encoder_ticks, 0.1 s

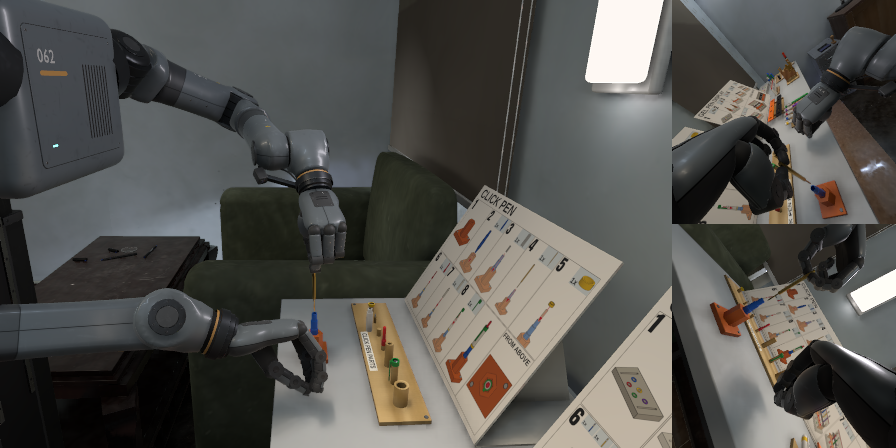R joints -26 10 -30 110 -34 -20 9, 469 -121 52, 56 -14 -82, 74 52 42, 0, tips 16 41 123, 24 52 124, 6 50 124, -13 51 121. L joints 46 61 -66 125 64 -41 2, 474 26 164, 3 -9 -100, -34 94 -9, 0, tips 16 -37 107, 24 -53 109, 6 -45 64, -14 -43 56. Torso joints 668. Base. Camera 503 -678 466, 0 95 -30, 100 1 3
1752,2166,1708,3304,1666,1823,2147,0,16,41,123,24,52,124,6,50,124,-13,51,121,2569,2742,1302,3465,2776,1582,2071,0,16,-37,107,24,-53,109,6,-45,64,-14,-43,56,668,0,0,2048

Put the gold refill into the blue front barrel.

1753,2166,1708,3304,1667,1822,2147,0,17,43,123,24,50,124,6,50,123,-13,52,121,2569,2741,1300,3458,2785,1583,2063,0,18,-44,104,23,-46,105,6,-45,64,-13,-43,57,668,0,0,2048
